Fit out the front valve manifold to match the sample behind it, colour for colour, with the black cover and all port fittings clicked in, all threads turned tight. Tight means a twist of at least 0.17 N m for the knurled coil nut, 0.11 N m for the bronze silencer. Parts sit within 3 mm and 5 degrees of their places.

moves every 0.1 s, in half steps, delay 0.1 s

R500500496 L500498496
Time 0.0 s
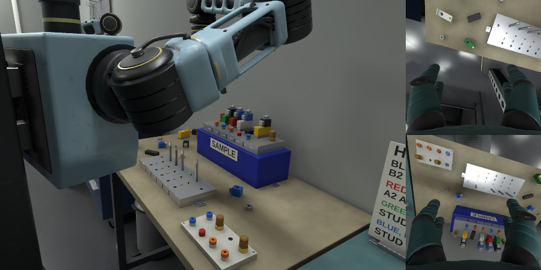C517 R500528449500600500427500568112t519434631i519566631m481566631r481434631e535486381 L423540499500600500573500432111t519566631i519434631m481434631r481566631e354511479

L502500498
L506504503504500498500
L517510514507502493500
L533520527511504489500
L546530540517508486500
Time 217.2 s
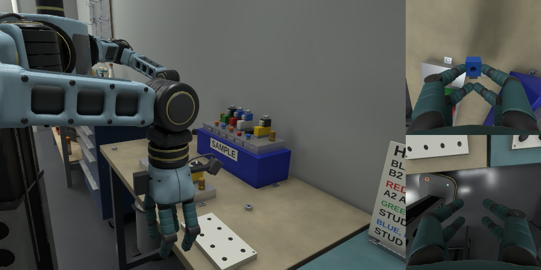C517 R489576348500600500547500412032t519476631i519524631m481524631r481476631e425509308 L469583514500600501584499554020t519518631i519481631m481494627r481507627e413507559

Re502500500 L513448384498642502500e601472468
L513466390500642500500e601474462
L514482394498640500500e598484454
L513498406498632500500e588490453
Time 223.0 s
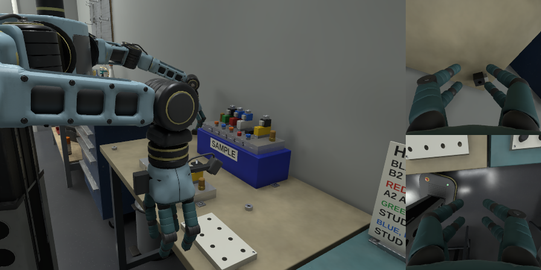C517 R489576348500600500547500412032t519476631i519524631m481524631r481476631e425509308 L490596591504598517410496544043t519530631i519471631m481471631r481529631e420512557

L495514535503468492500
hold
hold
hold
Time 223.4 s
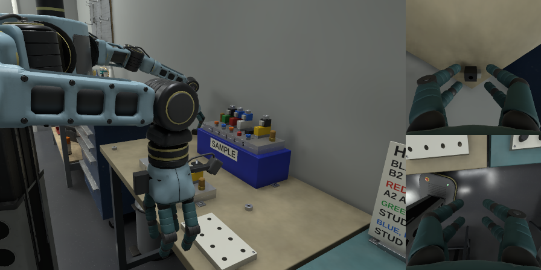C517 R489576348500600500547500412032t519476631i519524631m481524631r481476631e424509308 L489599598505598520403500525043t519530631i519471631m481471631r481529631e423514556

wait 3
L500498498
hold
hold
L500506498
L500514498500498500500
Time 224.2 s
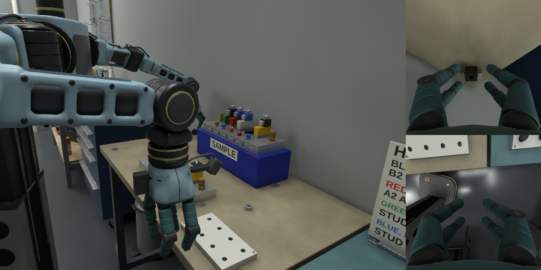C517 R489576348500600500547500412032t519476631i519524631m481524631r481476631e425509308 L489599598505598520403500525043t519530631i519470631m481471631r481529631e423514556

L500526498
L498532498
L498530498
L498524498t500495500i500505499m500504500r500496500
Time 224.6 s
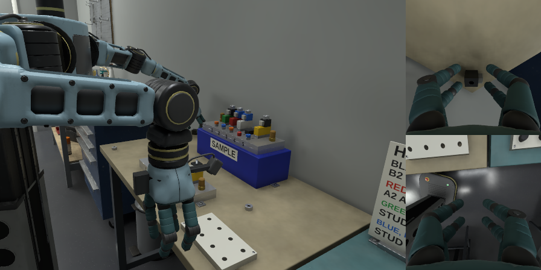C517 R489576348500600500547500412032t519476631i519524631m481524631r481476631e425509308 L490604597505598520403500524043t519530631i519470631m481471631r481529631e426517555

L498514500
L498508500t500495500i500505500m500504500r500496500
Lt500496500i500504500m500504500r500496500
Lt500498500
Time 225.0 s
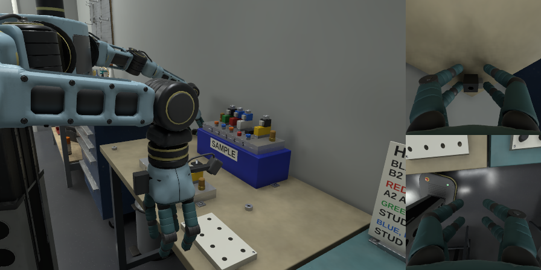C517 R489576348500600500547500412032t519476631i519524631m481524631r481476631e425509308 L490606598505598520403500524030t519523631i519476631m481475631r481526631e426518554

Lt500496499i500507498m500508498r500492498
L498500498t500493497i500511496m500513496r500486496
L496500496i500511496m500514496r500486496
L493498493i500507498
L489498489t500499500
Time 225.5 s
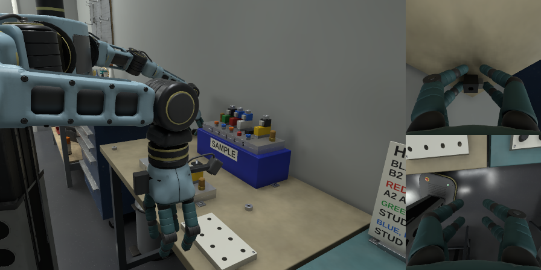C517 R489576348500600500547500412032t519476631i519524631m481524631r481476631e425509308 L489606597505598520403500524014t519517628i519487627m481476630r481525630e426518555

L484498483t500506503i500490504m500502501r500497501
L480498480
L480498478m500504501r500496501
L484500481m500505500r500495500
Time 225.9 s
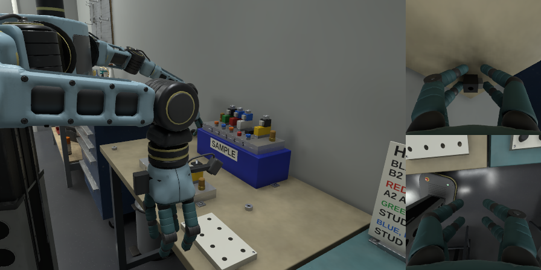C517 R489576348500600500547500412032t519476631i519524631m481524631r481476631e425509308 L487606595505598520403500524025t519521631i519480631m481474632r481525632e422516556

L489500487500502500500m500506499r500494499
hold
Lm500507499r500493499
Lm500507498r500493498
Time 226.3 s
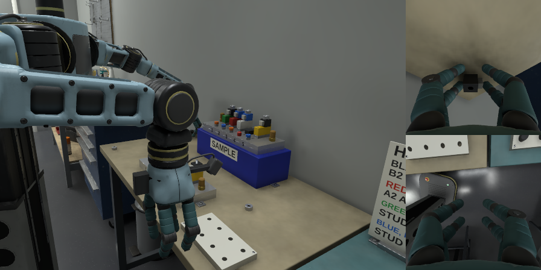C517 R489576348500600500547500412032t519476631i519524631m481524631r481476631e425509308 L486606593505598521403500525028t519522631i519478631m481475632r481525632e420515557

Lm500508498r500492498
hold
Lm500509498r500492498
Lt500507500i500493500m500501498r500499498
Lr500500498
L498498500m500500498r500500498
L498496500m500500499r500501499
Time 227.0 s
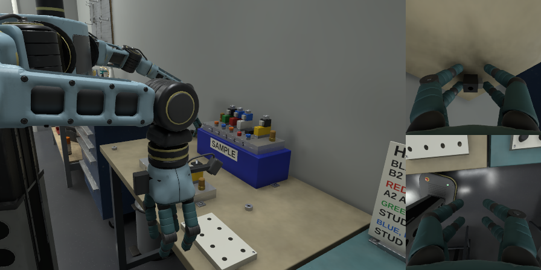C517 R489576348500600500547500412032t519476631i519524631m481524631r481476631e425509308 L486606593505598520403500525038t519527631i519473631m481474631r481526631e420515557

L498490498500504500500m500499499
L498482496500514502500m500499500r500501500
L499470492501534508500t500498499i500504499m500502500r500498500
L503454488499560512500t500494499i500509498m500507499r500493499
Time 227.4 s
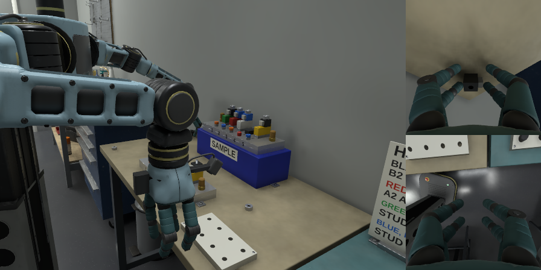C517 R489576348500600500547500412032t519476631i519524631m481524631r481476631e425509308 L486605593505598520404500528042t519529631i519471631m481473630r481527630e419515557

L506452483500586518500t500491498i500514497m500513498r500488498
L506458477500608522500t500499500i500501500m500500501r500499500
L506474475500622524500t500502501i500496502m500495502r500504502e502486500
L503488474500630524500i500494502
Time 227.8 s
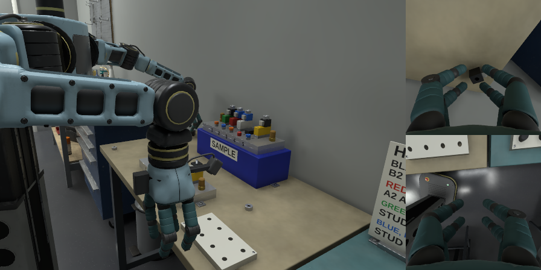C517 R489576348500600500547500412032t519476631i519524631m481524631r481476631e425509308 L487597589505598518432490572028t519523630i519479630m481480630r481520629e417512558

L501498474500634522500r500504501
L499502474500634522500
L496502476500634520500
L492502479500634520500
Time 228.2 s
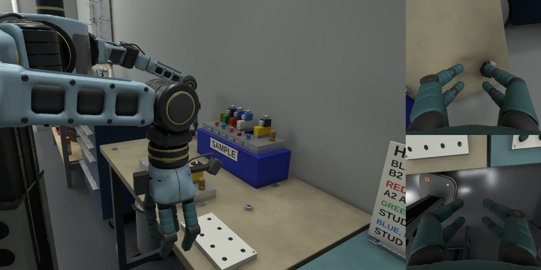C517 R489576348500600500547500412032t519476631i519524631m481524631r481476631e425508308 L487597586504599515494486599034t519525631i519475631m481475631r481525631e417511558

L488502483500634518500
L486500485500634518500
L485500491498634516500e496496502
L484498498497636514500e496492502
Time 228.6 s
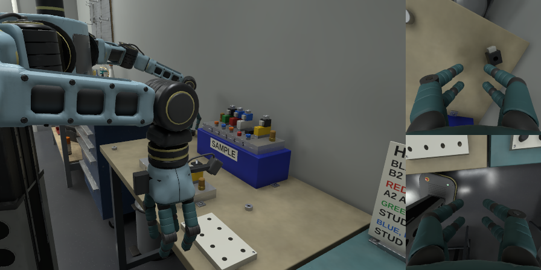C517 R489576348500600500547500412032t519476631i519524631m481524631r481476631e425508308 L486597582503599511574490567034t519525631i519475631m481474631r481526631e416512558

L484498504497636514500e492496501
L483498510497636512500e492498501
L484500518497636512500
L486498523497636510500
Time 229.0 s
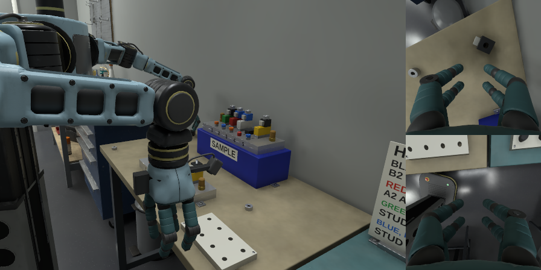C517 R489576348500600500547500412032t519476631i519524631m481524631r481476631e425508308 L483597583502600507600498494034t519525631i519475631m481474631r481526631e415511559

L491498529497636508500
L493498535497634506500
L498498540497634506500
L500498544496636504500
